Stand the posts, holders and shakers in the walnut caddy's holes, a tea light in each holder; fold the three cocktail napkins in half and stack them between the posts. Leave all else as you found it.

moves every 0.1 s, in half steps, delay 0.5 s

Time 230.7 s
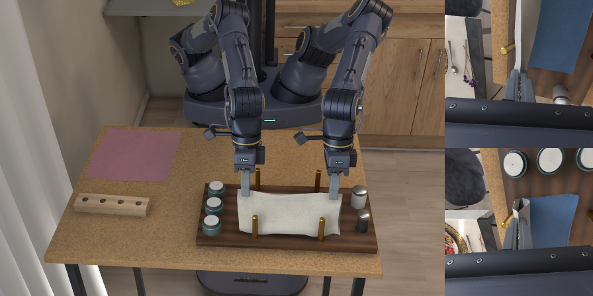C538 R506724496497597474510526596002e500648587 L559724491497597474509526596002e590645576

R500516522 L500516522
R500516522 L500516522
R500518522 L500516522
R502518522 L500518522
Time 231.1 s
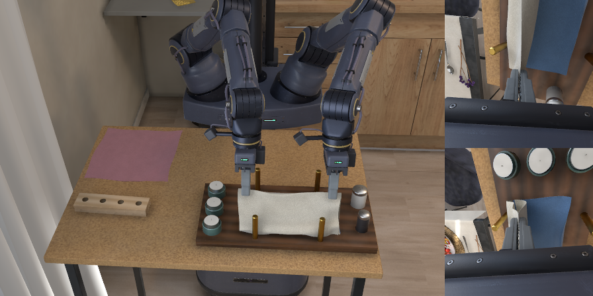C538 R506727500497597474510526596002e501646590 L559727495497597474509526596002e591643578

R502518522 L502518520
R500518522 L502518520
R498518520 L500518520
R500518520 L500518522
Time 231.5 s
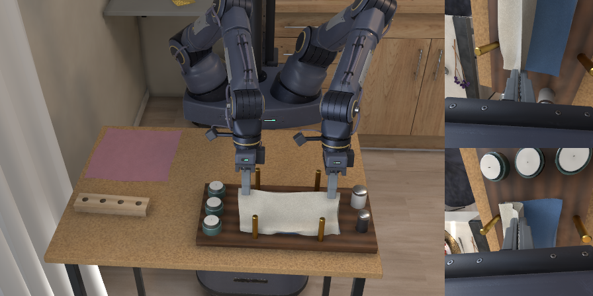C538 R507731504498597474510526596002e502644592 L560731499497597474509526596002e592642580

R500518522 L500518520
R500518520 L500518520
R500518518 L500518520
R500518518 L500516518
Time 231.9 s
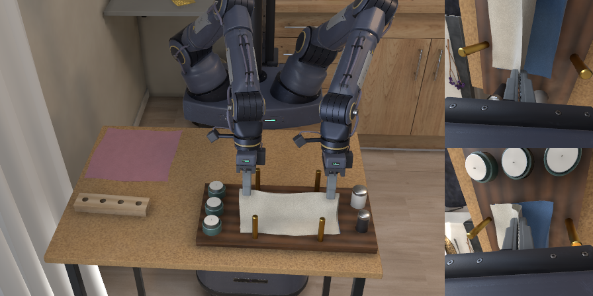C538 R507735509497597475510526596002e503643594 L560735503497597474509526596002e593642581

R500516518 L500516516
R500516516 L500516516
R500514514 L500514516
R500512512 L500510514
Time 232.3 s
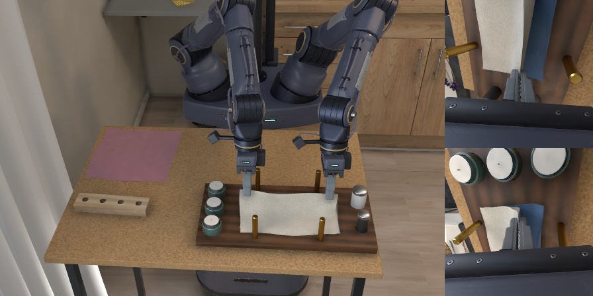C538 R508740513498597474510526596002e504643595 L560740508497597474509526596002e593641581

R500506510
hold
L498498502
hold
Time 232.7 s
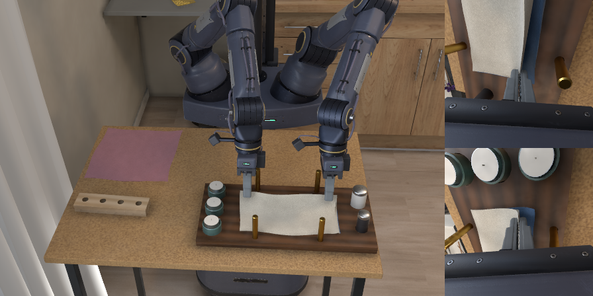C538 R508744516497597474510526596002e505643596 L561744510497597474509526596002e593641581

hold
hold
R498500504 L500500504
R498500506 L500500508500502498500
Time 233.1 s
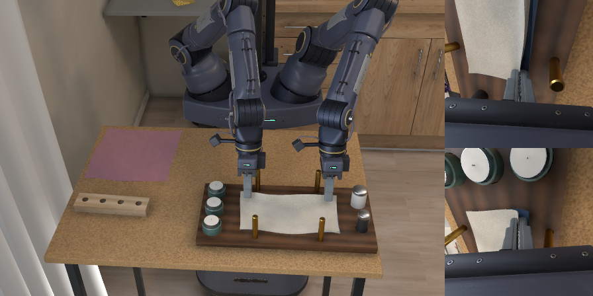C538 R508745517497597475510526596002e505643596 L561745511497597474509526596002e593641582

R498500508498498500500 L500500510
R498500508498498500514 L498498508498500500515
L498498506498500500514
R498498504
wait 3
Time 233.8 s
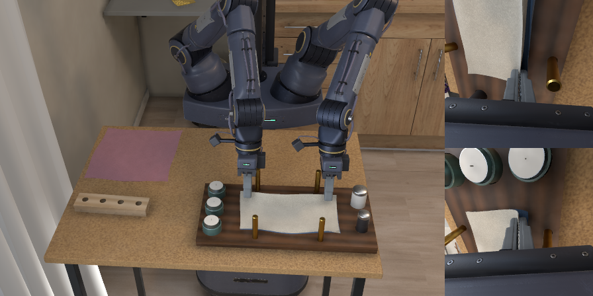C538 R508745518498596474509526596002e505642597 L561745513498597474510526596002e593640582

hold
hold
hold
hold
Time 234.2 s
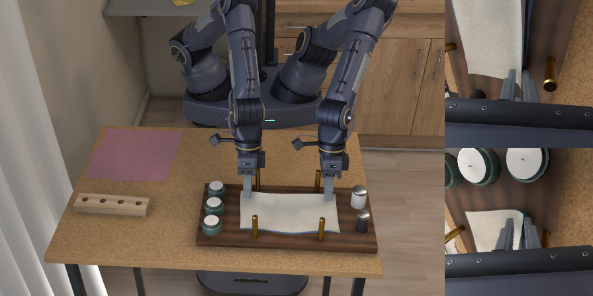C538 R508745518498596474509526596016e505642597 L561745513498596474510526596016e593640582

R500496508 L498496508
R500494514 L500494514
R500492516 L500490516502498500500
R500490516502500500500 L500488516
R500486514 L498484514
R500478512500500500503 L498480512500500500503
R500474510 L498474510
R500472508500500500505 L500472508500500500505
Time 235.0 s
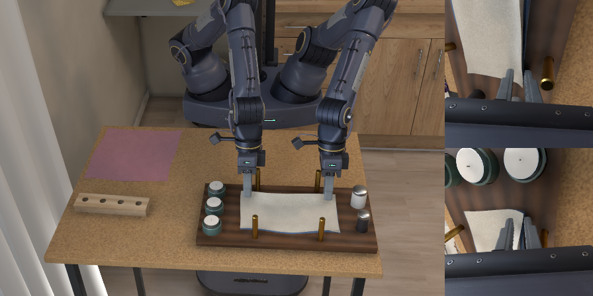C538 R508744520498596474509526596016e505641598 L561744515498597474510526596016e593639584

R498470506 L500470506
R498466504502500500509 L500468506502500500504
R498460506504500500500 L498460506504500500500
R500454506504500500504 L498454506504500500504
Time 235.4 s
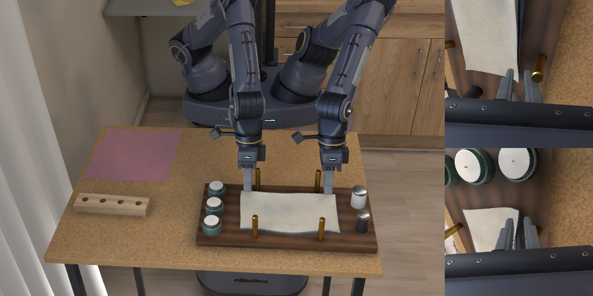C538 R509740522498597474509526596016e505638601 L561740517498597475509526596018e594637587

R500452506504502498500 L500452506504500500500
R498458506506502498500 L498456506504500498500
R498468504504500500500 L498468504504500498500
R498478502 L498476502504500500500
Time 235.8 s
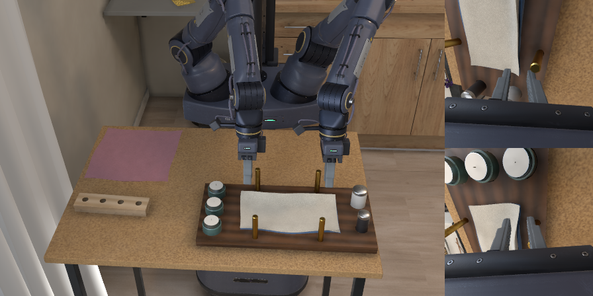C538 R509735523498597476509525596025e504635604 L561734518497597475509525596025e595634590

R498488502
hold
L498498502
hold
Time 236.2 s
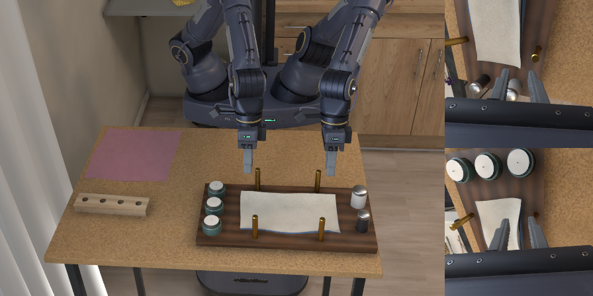C538 R509725524498598479510521597029e502633606 L561725519498598478509522597029e595632593

hold
hold
R492498508502500500500 L490498506
R482498512502500500503 L480500512500500500503
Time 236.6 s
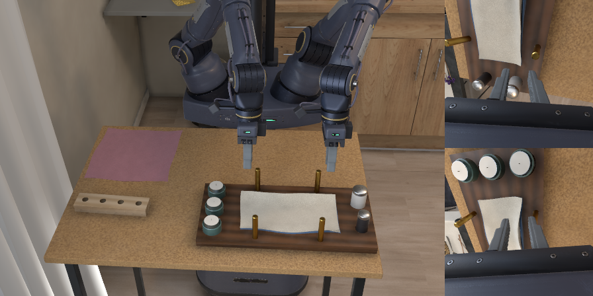C538 R509723524498598479510521597029e501633607 L561723518498598480509520597029e595632593

R466498518 L468500520
R454500526502500498505 L456498526502500498505
R440500534 L440498532
R428498538504500500500 L428500538504500500500
R418498544504500500500 L418500544504500500500
R410500550506500500505 L410500548504500500505
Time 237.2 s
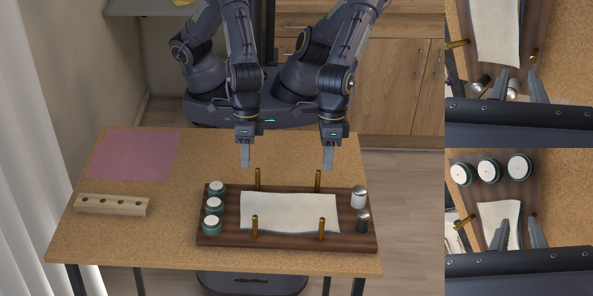C538 R504723526498598480510520597034e499631608 L557724521498598480509520598033e594631594

R408500550506500500500e454478518 L408500550504500500500
R408500550506500500500 L408500550506502500500
R410500550506500500500 L408502550506502498500
R408504550506500500504 L408504550504500500504
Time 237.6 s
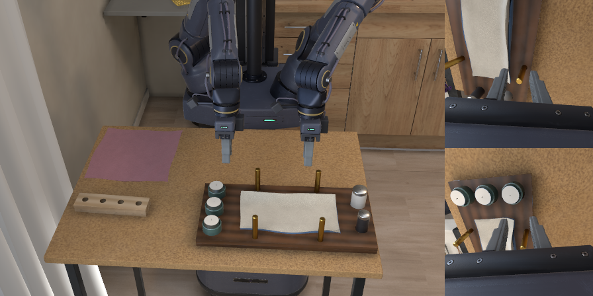C538 R488724535499599483510517598039e490626611 L541724529499598483509517598039e588630593

R408508550 L410508548504500500500
R410512550504500500500 L410514550506500500500
R412518548506500500500 L410520548
R410522550506500500500 L410524548504500500500
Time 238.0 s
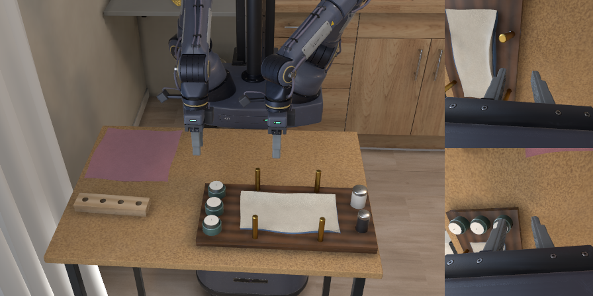C538 R469724545499599487510513599043e479621616 L521724540499599487510513599043e578630590

R410524550506500500500 L410524548506500500500
R410524550506500500503 L412524550506500500503e432528482
R414524548 L414524550504500500500
R412524550504500500500 L412526550504500500500
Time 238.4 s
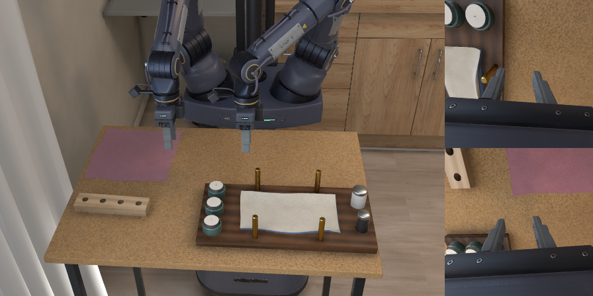C538 R452727554500599490510510599043e468619619 L504727549500599489510511599043e566631587

R412522550506500500500 L410524548504500500500
R414522548506500502500 L414524548504500502500
R414524548504500502500 L414524548504500502500
R416524548504500500500 L416524548504500500500
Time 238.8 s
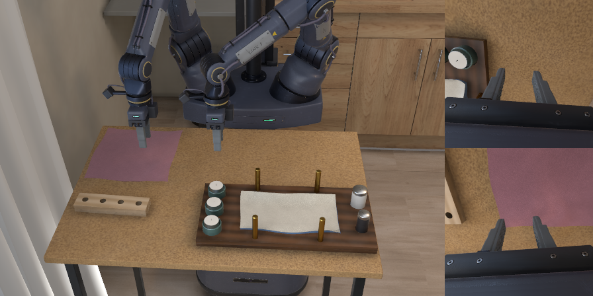C538 R430733566500600494510506599046e458620619 L482733560500600494510506599043e551637584

R426520542504500500500 L426522542504500500500
R438520536504500500500 L438524536504500502500
R456528526 L456530526
R472536518 L472536516502500500500
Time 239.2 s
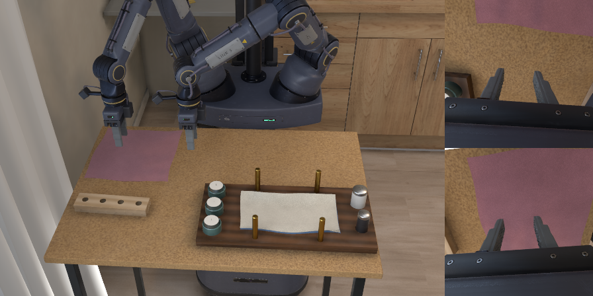C538 R413738575500600497509503600046e449622617 L465738569500600497510503599046e534644584

R488542510502500502500 L488542508
R498542504 L498542504
R502532500 L502532502
R502520502 L502520500
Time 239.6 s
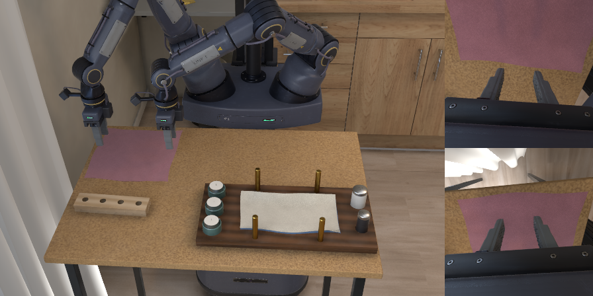C538 R399743582501600500509500600046e441626613 L452744576501600499510501600046e521651586

R504510502 L502512502
hold
R502498502
hold
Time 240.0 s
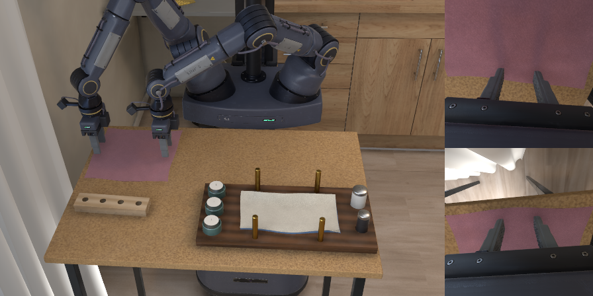C538 R397752583500600501509499600046e438631608 L450753577501600500510500600046e518656586

hold
hold
R504498502 L504498500
R506498500 L506498500
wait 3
L502500502
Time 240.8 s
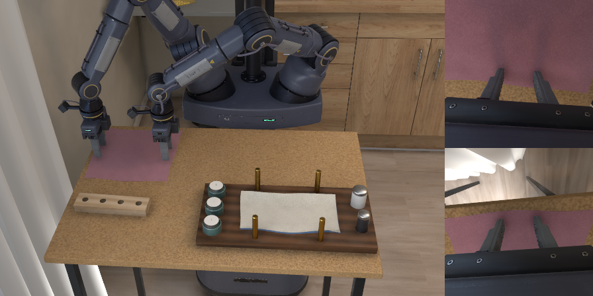C538 R397754583500600501509499600046e437631607 L450754577501600500510500600046e517657586

R502500502 L502504502
R502504502 L504506502
R502506502 L504508502
R502506502
R502504502
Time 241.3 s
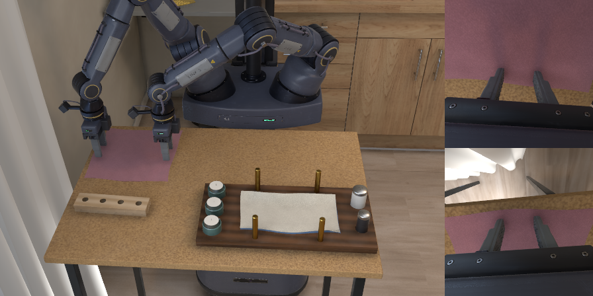C538 R398754583500600501509499600046e437631607 L450754577501600500510500600046e517657586

R502506502
hold
R502504502
hold
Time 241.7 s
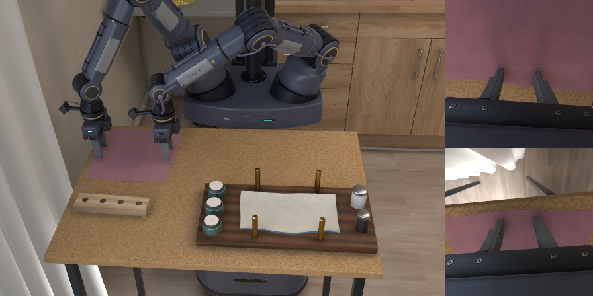C538 R398755583500600500510500600046e437632606 L450755577500600500510500600046e517657585

L502506502
hold
R502504502500500500496 L504506502500500500496
hold
R502502502
hold
R502504502
hold
